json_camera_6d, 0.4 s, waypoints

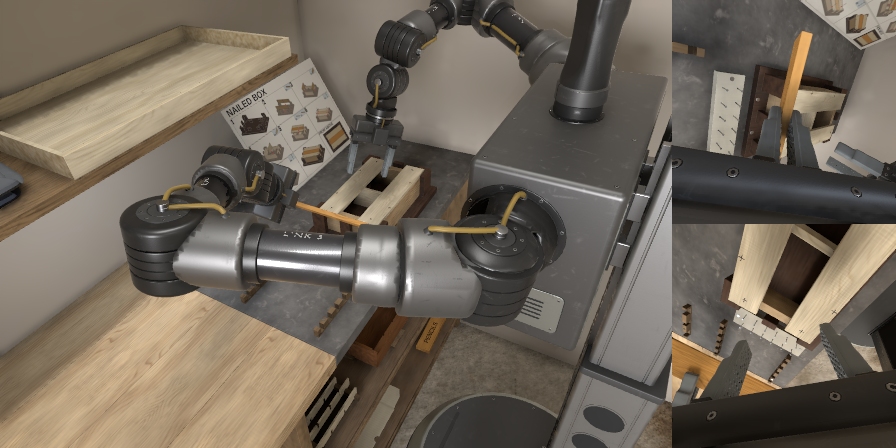R 74 -129 1122, -18 86 47, 97 8 22, 73. L -98 -49 1055, 26 14 96, 33 -94 5, 8. Base. Camera 1589, -9 -78 -62
{"right": {"position": [0.074, -0.129, 1.122], "rotation": [-0.156, -0.497, 0.854, 0.971, 0.080, 0.223], "gripper": 0.073}, "left": {"position": [-0.098, -0.049, 1.055], "rotation": [-0.908, -0.300, 0.292, 0.328, -0.944, 0.050], "gripper": 0.008}, "base": [0.000, 0.000, 0.000]}

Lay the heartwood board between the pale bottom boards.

{"right": {"position": [0.045, -0.136, 1.094], "rotation": [-0.434, -0.437, 0.788, 0.869, 0.027, 0.493], "gripper": 0.073}, "left": {"position": [-0.085, -0.087, 1.055], "rotation": [-0.916, -0.264, 0.302, 0.232, -0.963, -0.138], "gripper": 0.000}, "base": [0.000, 0.000, 0.000]}
